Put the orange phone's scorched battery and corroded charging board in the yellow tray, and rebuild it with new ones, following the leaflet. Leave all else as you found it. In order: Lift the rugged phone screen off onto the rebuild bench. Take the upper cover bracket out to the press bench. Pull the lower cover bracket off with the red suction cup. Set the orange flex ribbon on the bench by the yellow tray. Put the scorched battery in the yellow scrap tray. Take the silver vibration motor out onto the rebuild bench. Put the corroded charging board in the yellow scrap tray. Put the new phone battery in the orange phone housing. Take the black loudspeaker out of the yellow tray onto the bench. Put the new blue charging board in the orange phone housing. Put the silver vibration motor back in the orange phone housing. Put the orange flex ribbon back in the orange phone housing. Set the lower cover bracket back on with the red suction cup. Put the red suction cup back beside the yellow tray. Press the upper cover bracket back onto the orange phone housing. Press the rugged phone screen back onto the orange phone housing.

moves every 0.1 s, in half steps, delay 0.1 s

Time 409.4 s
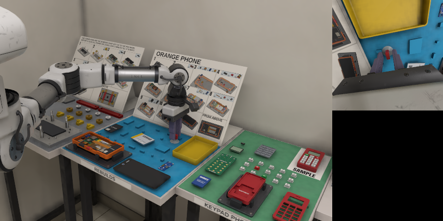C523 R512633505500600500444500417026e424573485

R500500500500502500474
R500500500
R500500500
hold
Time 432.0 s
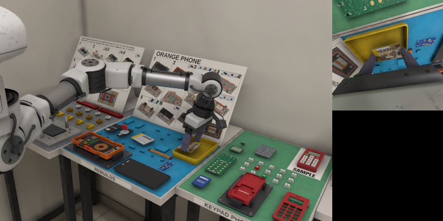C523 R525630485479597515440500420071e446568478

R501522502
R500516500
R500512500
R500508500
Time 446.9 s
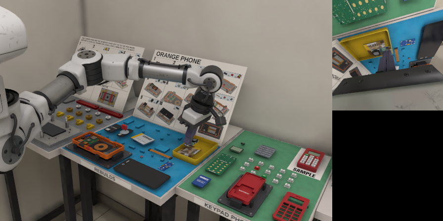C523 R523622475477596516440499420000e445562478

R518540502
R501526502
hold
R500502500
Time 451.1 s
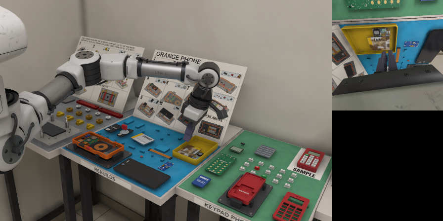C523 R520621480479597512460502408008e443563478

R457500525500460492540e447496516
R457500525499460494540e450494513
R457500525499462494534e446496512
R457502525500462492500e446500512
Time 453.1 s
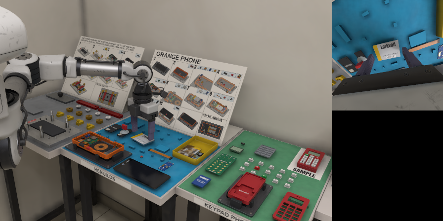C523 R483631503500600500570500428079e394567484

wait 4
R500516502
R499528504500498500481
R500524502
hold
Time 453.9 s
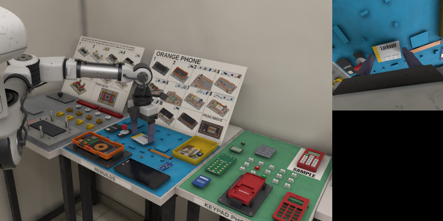C523 R483634503500600500570500428079e394568484

R500500500
hold
hold
R500474500
R498446500
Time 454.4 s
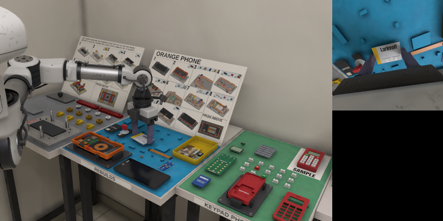C523 R483635503500600500570500429071e394569484

R486432490e488464491
R470438480500496500500e471460485
R441460461500492500500e440468477
R416484447500488502500e415480469
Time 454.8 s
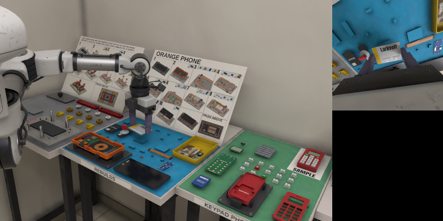C523 R480623501501600500571500429071e391563482

R402498439500486502500e400488461
R400504437498486501500e400494455
R408508439498488500500e406498453
R419518445498490500500e419504454
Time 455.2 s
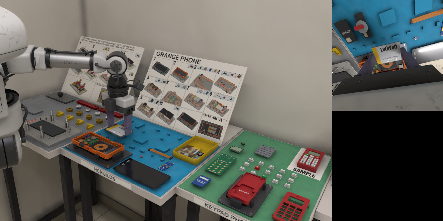C523 R462621490501600501577500436071e372559475

R447530465500492502500
R473538483
R493528496
hold
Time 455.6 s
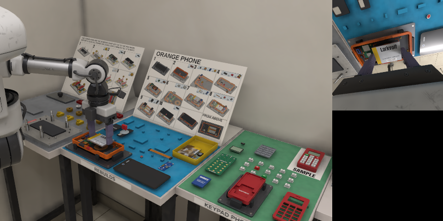C523 R450626482500600501581500441071e360561469

hold
hold
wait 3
R500504500497500505500
R500506500495498511500
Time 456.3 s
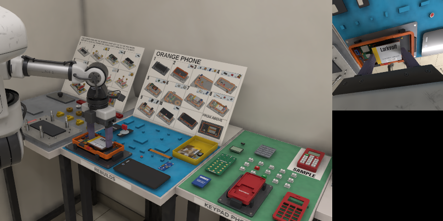C523 R450627482500600500580500441071e360562469

R500510500
R500510500499500506500
R502508500
R504504501
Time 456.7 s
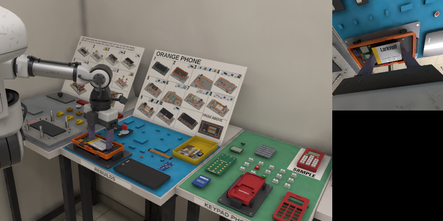C523 R449629482494600498581503441071e364561471

R504502501500500498500
R502502499
R502502500501500494500
R502504500502500492500
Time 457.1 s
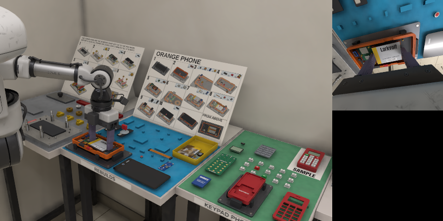C523 R450630482495600498581503441071e364562471

R500504500504500491500
R500504500504498493500
hold
hold
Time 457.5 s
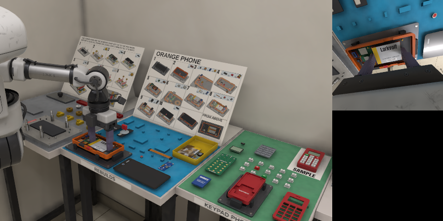C523 R450630482500600500581500441071e360564469

R502502500500500500510
R502502500500500500506
hold
hold
hold
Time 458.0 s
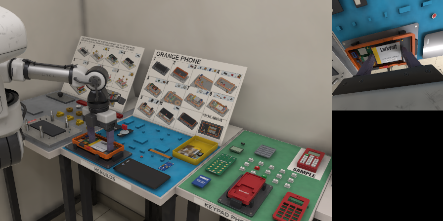C523 R450630482501600500581499441081e360564469

hold
hold
hold
R498488500
R502472500500502500500
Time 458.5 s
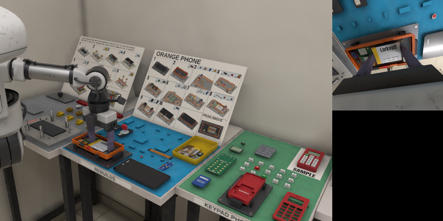C523 R450630482501600500581500441077e361564469

R516458500500510502500e517478506
R533454498499518504460e537470515
R552468498499528506460
R564486499498536508460
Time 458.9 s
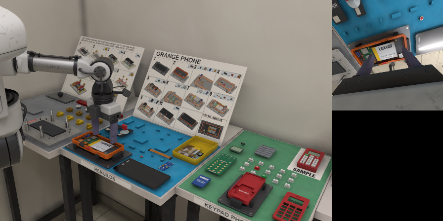C523 R455622482499600500575501434077e364560471

R570498498498538510500
R568500498500538510460
R568498498500538508468e586494529
R568498500500538508500e587494523
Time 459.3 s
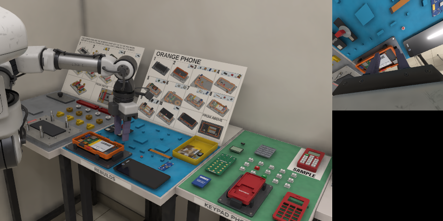C523 R469621481492600500555505416035e381559479

R570500500500538508500e588498519
R570502498498540508500e586506517
R570500498498540510500e587504513
R570498498500538510500e587502507
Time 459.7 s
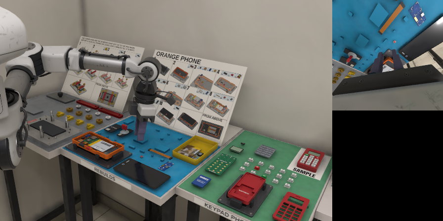C523 R483621481485599502529506404025e399559483

R570498500500538508500e584502502
R570498500500538508500e583504497
R568500500500538508500e584502494
R570500498500538508500
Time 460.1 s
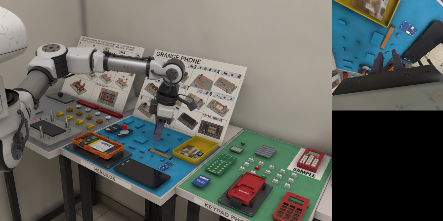C523 R498621481479598506501507400025e417559483

R570498498498538508500
R570500500498538508500
R570500500500540508500
R572500501500540508500
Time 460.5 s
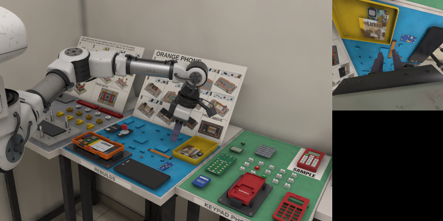C523 R512621481475596511473504404025e435561481

R572500501500538508500e577502469
R570504500500536508500
R560522500501532506500
R545544501501526506500
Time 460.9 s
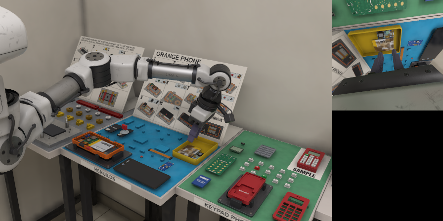C523 R527621481473595518448501414025e451562475

R524552502
R508548500500504500500
R500530500
hold
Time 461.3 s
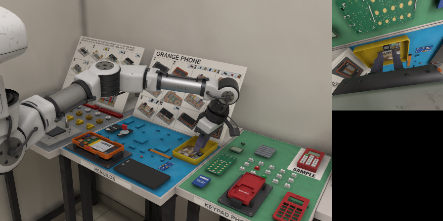C523 R531631481472594520441499419025e458568472

hold
hold
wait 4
R500510502e500500500
R498518501500498500497e500500500
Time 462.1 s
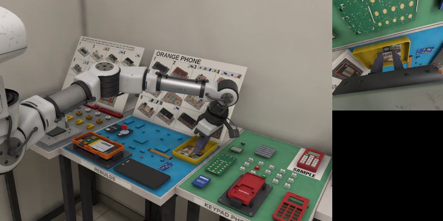C523 R531632481472594520441500419025e457569473

R498514500e500500500
Re500500500
R500500500
R500500500500500500497
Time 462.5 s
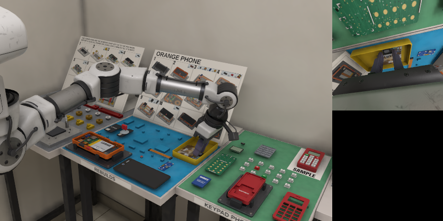C523 R531634481472594520442500419022e457569473

hold
R500500500500500500497
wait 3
R500490500
R500476500
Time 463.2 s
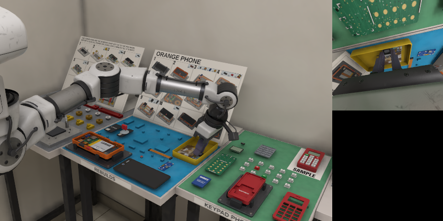C523 R531634481472594520442500419018e457569473

R500456500
R496444499
R478444489500502500500
R459454476500504500500
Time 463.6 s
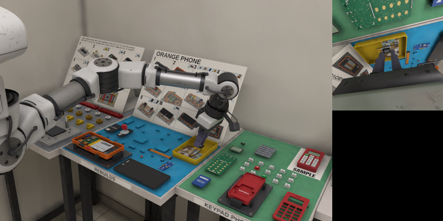C523 R531625481472594520442500419018e457566472

R433474461500506502500e441468523
R419490452500506502500e430474526
R414504448500506500500e428482526
R419512452500504500500e435492521
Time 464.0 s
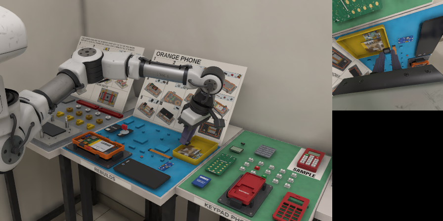C523 R517620473473594521438500421018e445560477

R442532466500502502500e457506516
R470552480e483522512
R490556491e498526508
R497544497e503524505
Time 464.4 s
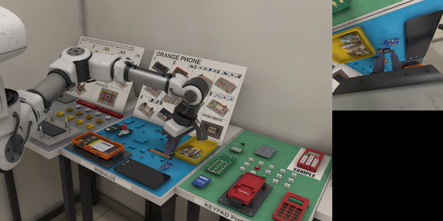C523 R507627467474594522437500422018e436561480

R500524500e501512502
hold
R500502500
hold
R500500500
